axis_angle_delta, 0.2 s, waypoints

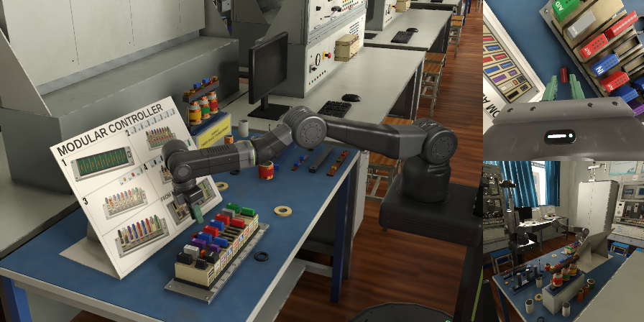R 649 438 78, -13 -21 -97, -86 51 0, 24. Base. Camera -96 1613 886, 41 -81 -41, -89 -45 -1

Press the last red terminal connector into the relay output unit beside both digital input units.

position: 0.0 0.0 -0.6; rotation: 0.10 -0.55 0.83 0.8
base: 0.0 0.0 0.0
